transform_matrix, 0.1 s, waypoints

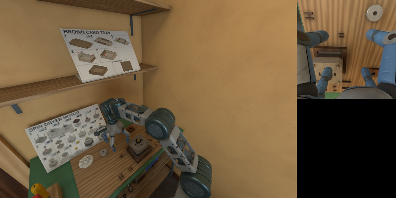R 517 143 164, -1 0 -100, 92 -39 0, 107, tips 0 -61 158, 65 0 158, 0 65 158, -64 0 158. Base. Camera 23 129 729, 80 -33 -50, -38 -93 0
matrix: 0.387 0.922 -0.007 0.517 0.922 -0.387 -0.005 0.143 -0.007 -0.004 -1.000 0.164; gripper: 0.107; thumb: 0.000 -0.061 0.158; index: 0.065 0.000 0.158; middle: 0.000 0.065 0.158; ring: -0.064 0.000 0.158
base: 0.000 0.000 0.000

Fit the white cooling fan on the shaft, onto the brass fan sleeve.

matrix: 0.370 0.929 0.000 0.525 0.929 -0.370 -0.003 0.190 -0.003 0.001 -1.000 0.145; gripper: 0.099; thumb: 0.000 -0.057 0.158; index: 0.060 0.000 0.158; middle: 0.000 0.060 0.158; ring: -0.058 0.000 0.158
base: 0.001 0.000 0.000
